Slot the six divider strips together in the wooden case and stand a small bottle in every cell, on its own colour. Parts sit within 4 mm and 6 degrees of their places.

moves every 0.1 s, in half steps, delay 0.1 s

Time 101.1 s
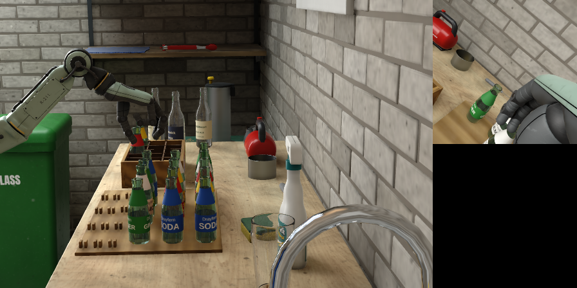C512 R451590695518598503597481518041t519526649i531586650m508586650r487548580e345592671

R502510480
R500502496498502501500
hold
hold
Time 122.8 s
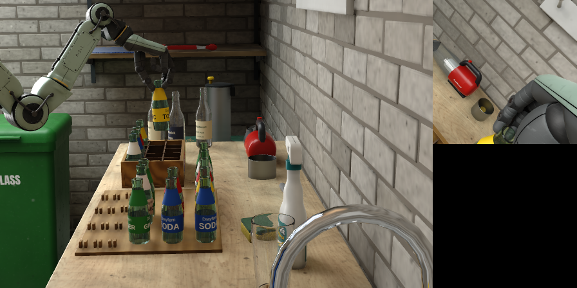C512 R456563754520598499594481529016t519536648i531571650m507571650r487552568e370574704

R481520597500490500500
R481522597501490497500
R481524597499492498500
R481522597499492498500
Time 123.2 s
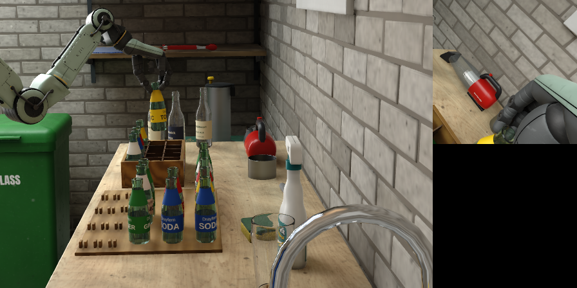C512 R451568776520598499592481535016t519536648i531571650m507571650r487552568e367571713

R481522597500490500500
R481522594500490500500
R481522594501492497500
R484524581501494497500
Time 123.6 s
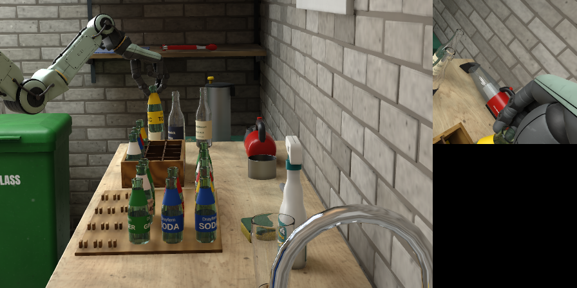C512 R447573798520598499589482542015t519536648i531571650m507571650r487552568e365566722

R490528551500494500500
R496522524
R500510504502498499500
hold
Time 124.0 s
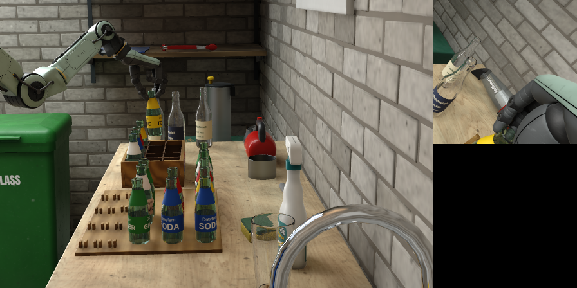C512 R445579808521598499588482545015t519536648i531571650m507571650r487552568e363563727

hold
Rt503519494i498489496m500491496
R498510501501500497500
R499528503497500492500
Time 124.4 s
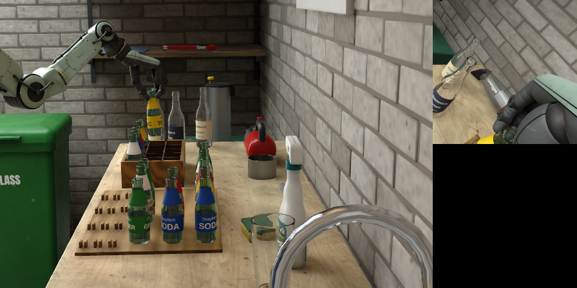C512 R445579808521598499587481545015t519536648i531571650m507571650r487552568e363563727

R499538503495500492500
R498534501
R497526502
R495514503
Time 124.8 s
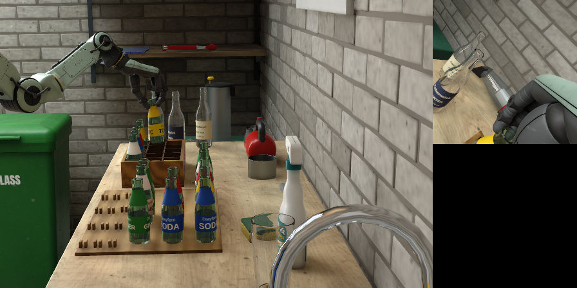C512 R445587809525597497587479545015t519536648i531571650m508571650r487552568e360566726

R497508499503500501500
R504512495504500502500
R511526488507500507500
R517544485513500513500
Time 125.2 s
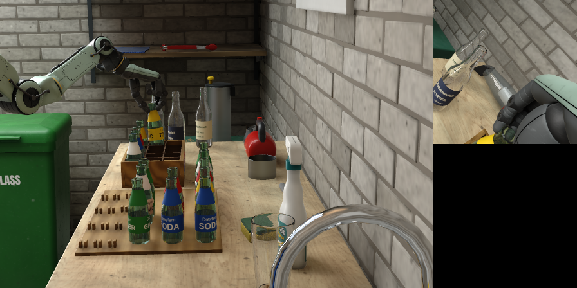C512 R445590808524597499587479545015t519536648i531571650m508571650r487552568e360567725

R518554484513500513500
R510552486508500509500
R503538493
R499520498
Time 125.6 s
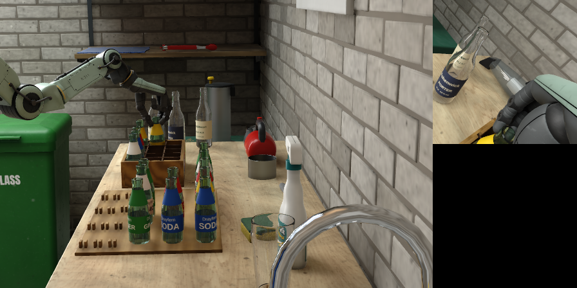C512 R448601805516599506588483544015t519536648i531571650m508571650r487552568e362570720

R498508501
hold
hold
Rt503515496i498492497m500493497
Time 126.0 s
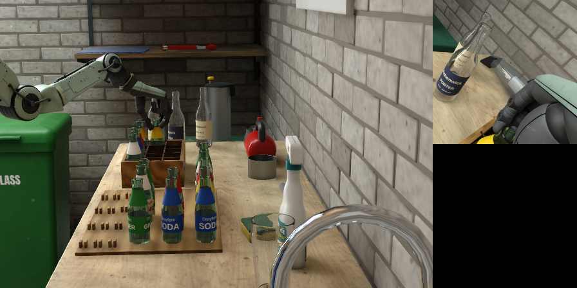C512 R448603806516599506588483544015t519536648i531571650m508571650r487552568e362570719

Rt501505499i499497499m500498499
R497498499t500499500i500501500m500501500
R499496498
R500496500i500501500m500501500
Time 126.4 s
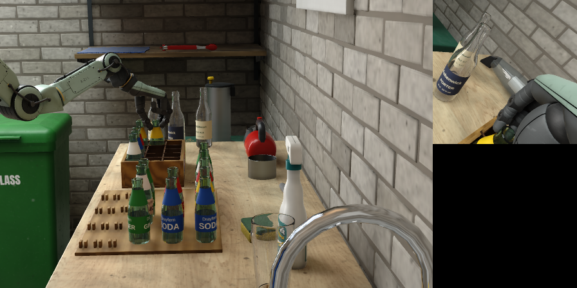C512 R448603806516599506588483544018t519534649i531572650m508573650r487552568e361570719

R501492502t500499500i500501500
R500476500t500497500i500503500m500503500
R500460496t500493500i500509500m500509500r500498503
R510454478500502500500t501491500i499512500m500512500r500499506
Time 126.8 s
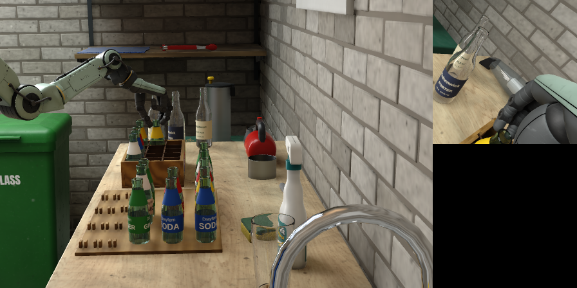C512 R448601806516599506588483544021t519533649i532574650m508574650r487552568e362570719

R521456454i499510500m500510500r500499506
R532472430500504500500t500497500r500499507
R540490413500506500500t500501500r500499506
R543500407501506502500t500501500r500498505
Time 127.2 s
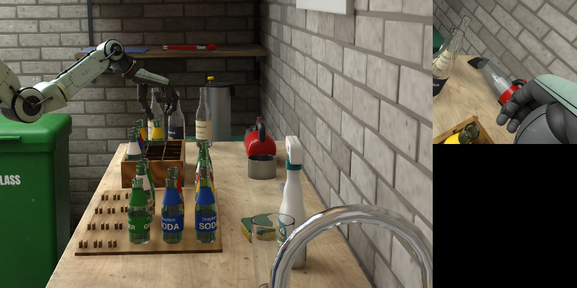C512 R453592794517598506589482541042t519525649i531586650m508586650r487550576e364571716

R543500407500506500500
R542498408
R542498408500504500500
R542498408500506500500
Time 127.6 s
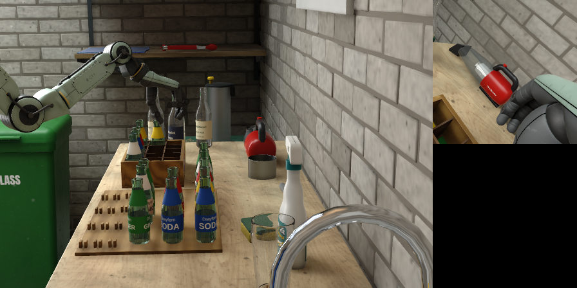C512 R463591773517598506591482538041t520526649i531586650m508586650r487548579e366576705

R542500408500506500500
R544498409500506500500
R543496407499506498500
R542498408499506498500
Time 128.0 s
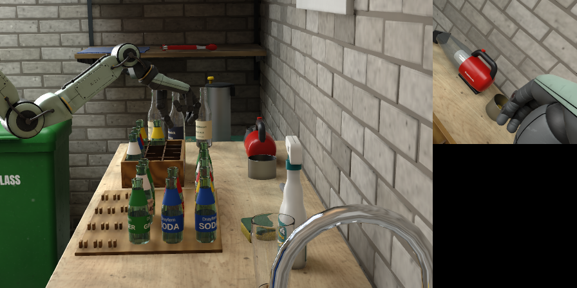C512 R472591752517598506592482534041t520526649i531586650m508586650r487548579e369578696

R542498408500506500500
R542498408500506500500
R542498408500506500500
R542500408500506500500
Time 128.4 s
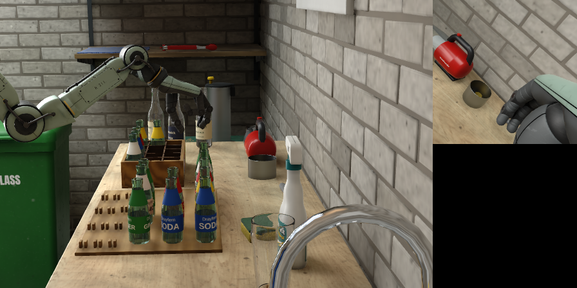C512 R482591731518598506594482530041t520526649i531586650m508586650r487548579e372578688

R540500413499506498500
R530506434
R518512461500502500500
R507508481
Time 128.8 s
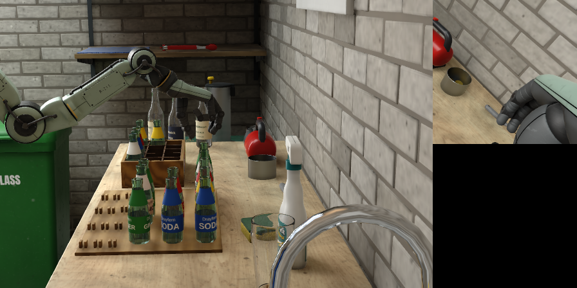C512 R489592715518598505595481527041t520526649i531586650m508586650r487548579e376577681

hold
R498500501
hold
R500502500t500501500i500497500m500498500
R500512500502502499500t500505500i500494500m500494500
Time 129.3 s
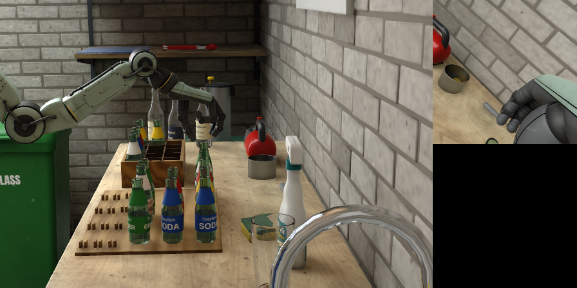C512 R490592713518598505595481527041t520526649i531586650m508586650r487548579e376578680

R498526501
R497534502t500504500i500494500m500494500
R498536501t500504500i500494500m500494500
R500532500i500494500m500494500
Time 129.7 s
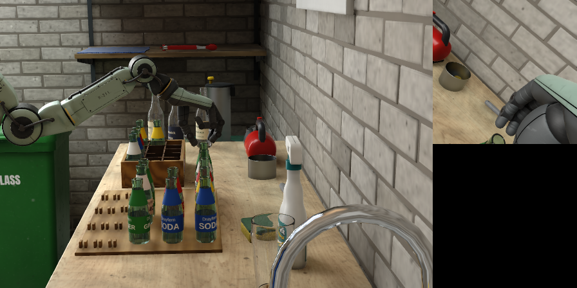C512 R490597713518598505595481526030t520531649i531580650m508580650r487548579e374579679

R500524500t500504500i500494500m500494500
R500514500t500504500i500494500m500494500
Rt500504500i500494499m500494499
Rt500502499i500497499m500498499
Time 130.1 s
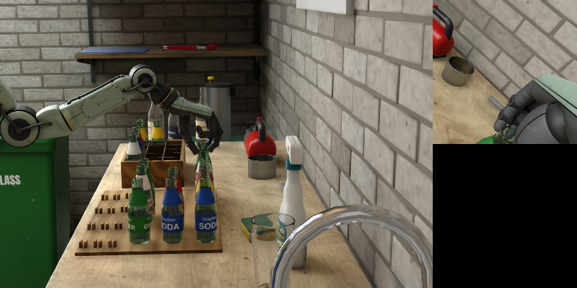C512 R490603714518598505595481526020t520534649i531573651m508573650r487548579e372580679

Rt501510497i499495498m500496497r500500498
Rt501518494i498493497m500493496r500500496
Rt502521494i498491497m500491496
Ri498490497r500500496
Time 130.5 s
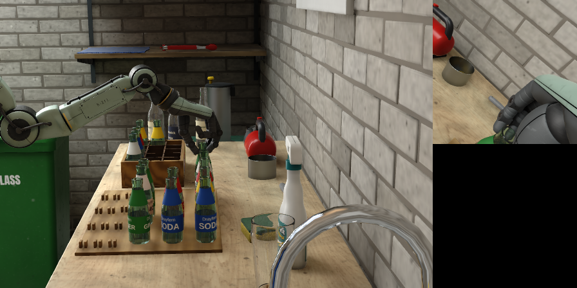C512 R490603713518598505595481526017t520535648i531571650m508572649r487548578e372580679

Rt501519495r500500497
R498496501r500500497
R497476502r500501497
R492454510
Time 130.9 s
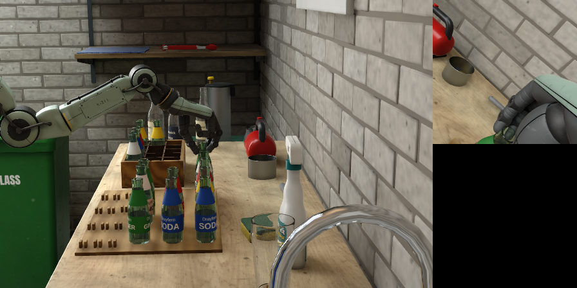C512 R490603714518598505595481526016t520536648i530571650m508572649r487548573e372580679

R477438531501500497500r500501497
R457432553
R449432562r500501497
R449432565503498501500
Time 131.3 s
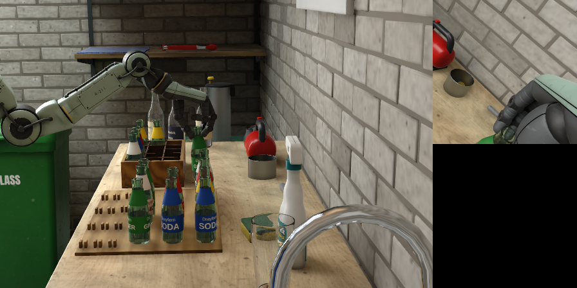C512 R484590720520598506594479525016t520536648i530571650m508572649r487550570e372580682

R451432566
R452432563r500502499
R450432564
R449432565502498499500
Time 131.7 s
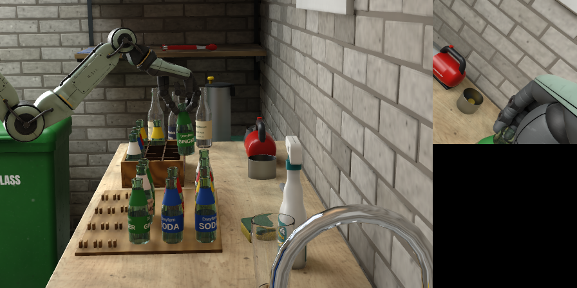C512 R474576734520598507594479526016t520536648i530571650m508572649r487551568e372578690

R448436568
R446444569
R442458574501498502500
R438474579503498501500
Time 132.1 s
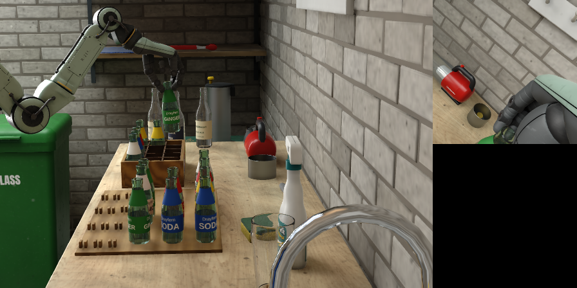C512 R463563747521597508594478526016t520536648i530571650m508572649r487552567e372574700

R435488581
R436494582
R436498582502498499500
R435502581
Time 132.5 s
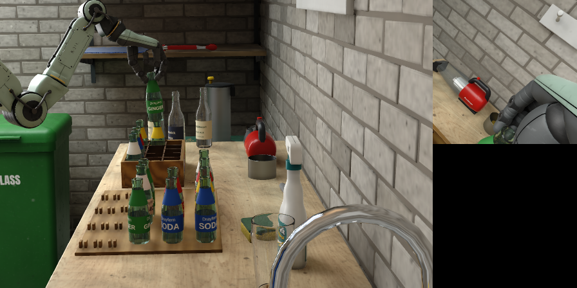C512 R448558767521597509594477527016t520536648i530571650m508572649r487552567e366573710

R437514577503498501500
R443530571
R461562550
R481582526502498499500
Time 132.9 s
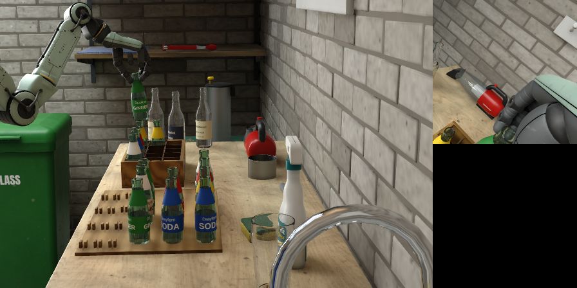C512 R434562785521597511593477527016t520536648i530571650m508572649r487552567e358574717

R493578507
R499554498503500501500
R501526497
hold
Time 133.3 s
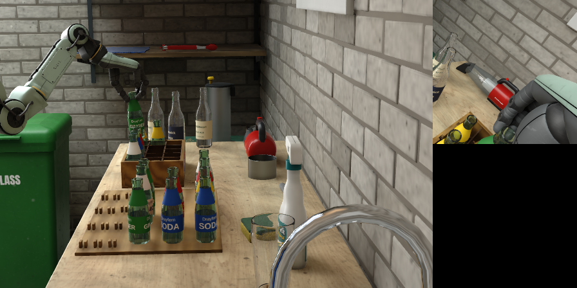C512 R432578788521597512593477528016t520536648i530571650m508572649r487552567e352579712

R500500500
hold
hold
hold
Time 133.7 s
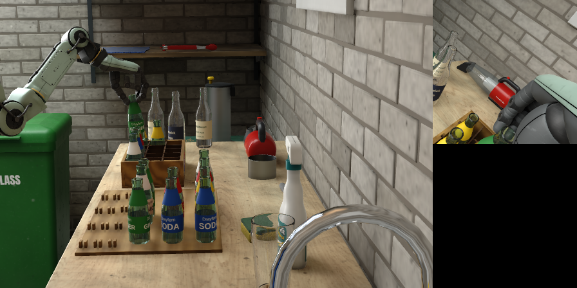C512 R432579788521597512593477528016t520536648i530571650m508572649r487552567e351580711

hold
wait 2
R499516498505500497500
R498534497510500494500
R498538497
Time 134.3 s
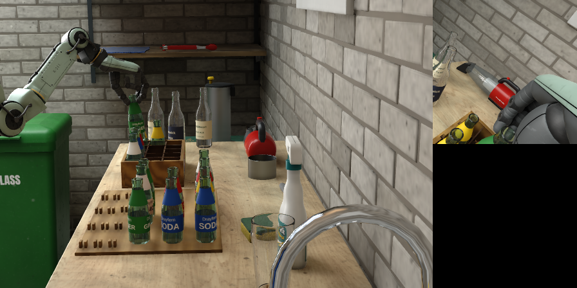C512 R432580788522597514593475527016t520536648i530571650m508572649r487552567e351581710

R499530498
R498520497
R496512498
R501508502498500501500
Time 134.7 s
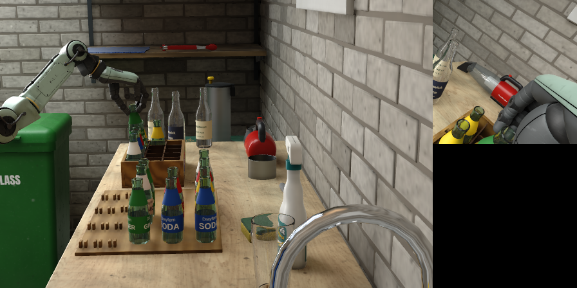C512 R431587788523596516593473527016t520536648i530571650m508572649r487552567e347584705

R506516506496500505500
R513534513491500508500
R517550520486500511500
R512554516489500509500
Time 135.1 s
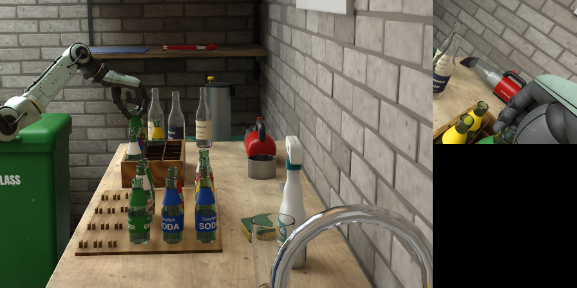C512 R433592789520597513593477527016t520536648i530571650m508572649r487552567e349583707

R504546507494500506500
R500530500
R499512498i499490496m499492497
hold
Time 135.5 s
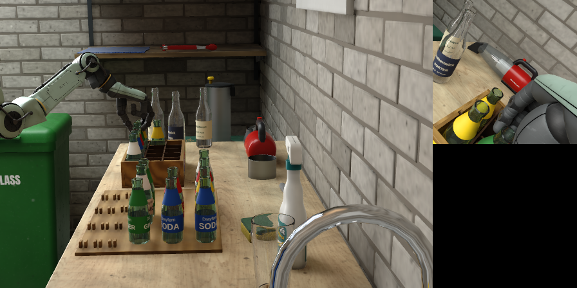C512 R434603791515599507594484529016t520536648i530571650m508572649r487552567e351581709

hold
hold
hold
hold
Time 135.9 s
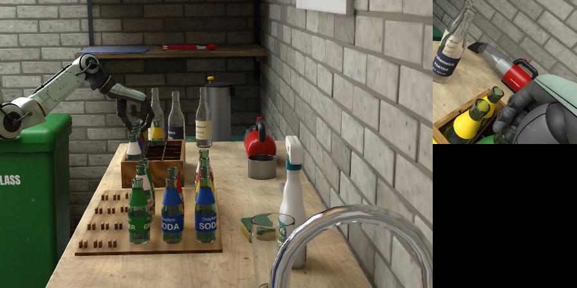C512 R434603791515599507594484528015t520536648i531570650m507572650r487552567e350581709

R498500501
hold
R498500501
hold
hold
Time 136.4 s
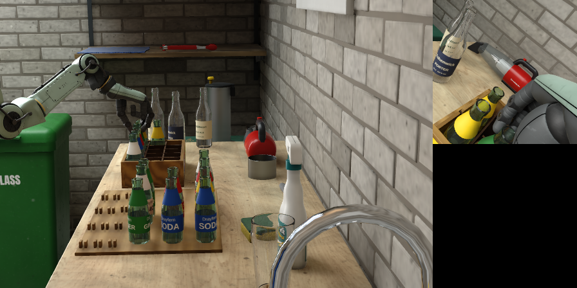C512 R434603791515599507594484528015t520536648i531570650m507572649r487552567e350581709

Rt501515496i498493498m500494498
Rt500505499i499498500m500498500
R500498500t500499500i500501500m500501500
hold
R500496500i500500499m500501499
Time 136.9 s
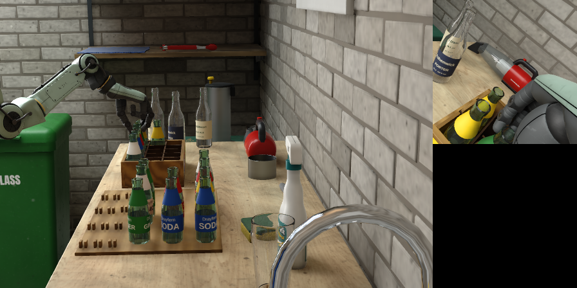C512 R434603791515599507594484529018t520535649i531572650m507573650r487552567e350581709

R500490500t500499500i500501500
R500474500t500497500i500503500m500503500
R501460494t500493500i500510500m500509500r500498503
R511454476t500491500i500513500m500512500r500497507
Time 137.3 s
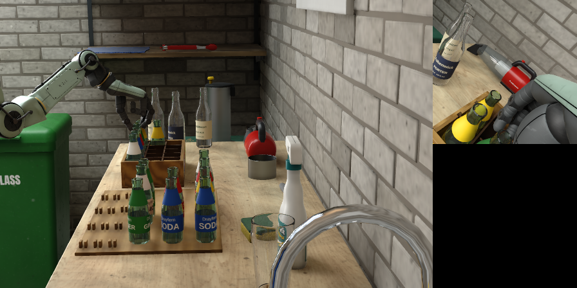C512 R434599791515599507594484528023t520533649i531574650m507575650r487552567e351581710

R525458454500502500500r500497508
R539474431500504500500t500497500m501505500r500498508
R549492415498504501500t500501500i499502500r500499506
R553498411498504501500t500501500r500500504
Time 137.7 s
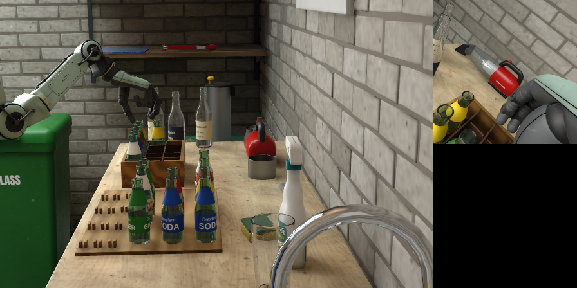C512 R440592779515599507595483527042t519525649i531586650m508586649r487548577e354581707

R551498409499504498500
R550500410499504498500
R550498410499504498500
R550498410499506498500
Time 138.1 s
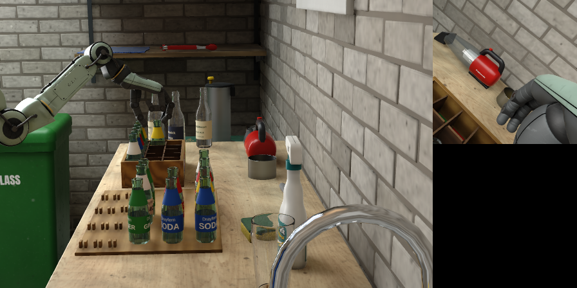C512 R452591759516599506596483524041t520526649i531586650m508586650r487549579e357583698

R551500409
R553498411499504498500
R551498412499504498500
R550498410499506498500
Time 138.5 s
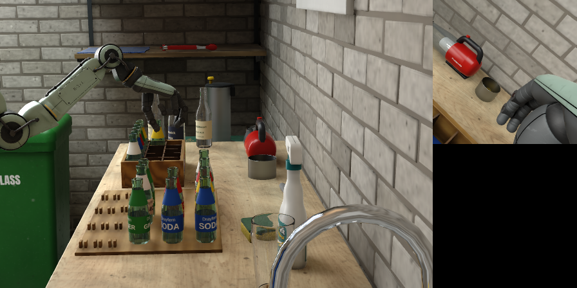C512 R464591739517598505596482521041t520526649i530586650m508586650r487549579e360584690

R550498410
R550498410499504498500
R551498412499504498500
R551498412499504498500
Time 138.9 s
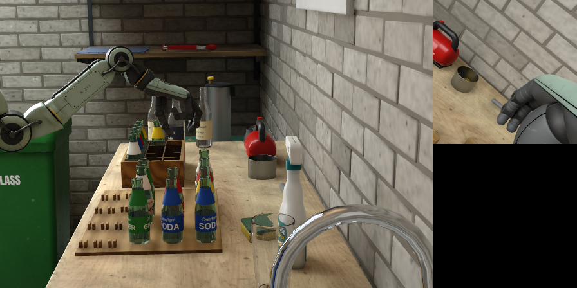C512 R475591718518598504597482518041t520526649i530586650m508586650r487549579e365583683

R550498410499506498500
R550498410
R547500414499504498500
R535506436499504498500
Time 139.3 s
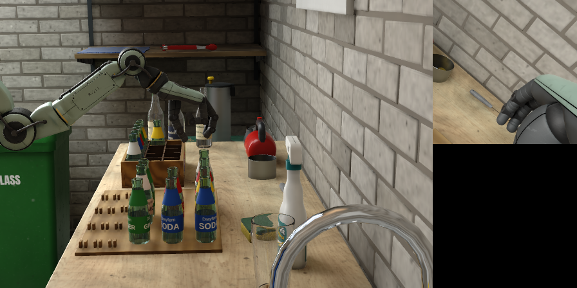C512 R486591698518598504597481515041t520526649i530586650m508586650r487549579e371581676

R522512460
R510510482
hold
hold
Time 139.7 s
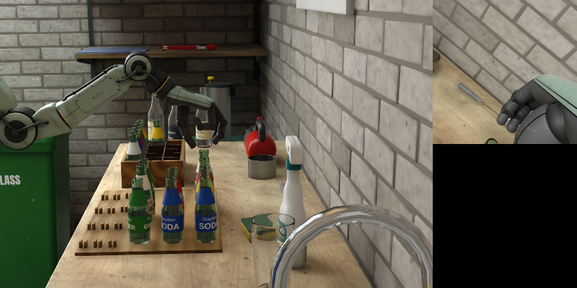C512 R491592690519598503597481514041t520526649i530586650m508586650r487549579e374580672

R498512501500502500500t500502500i500498500m500499500
R498526501498502501500t500505500i500495500m500496500
R499534503
R499534503t500504500i500495500m500496500
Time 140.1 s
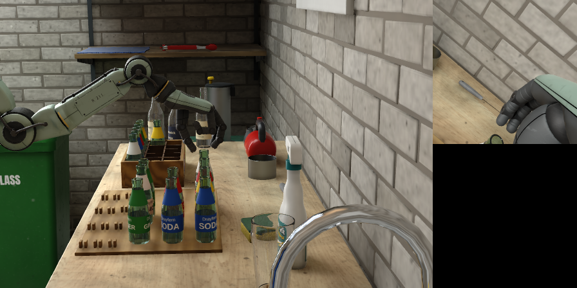C512 R490596690518598502597481513036t520529649i530583650m508584650r487549579e373580672

R498530501t500504500i500495500m500496500
R497524499i500495500m500496500
R499514498t500504500i500495500m500496500
Rt500504500i500495500m500496500
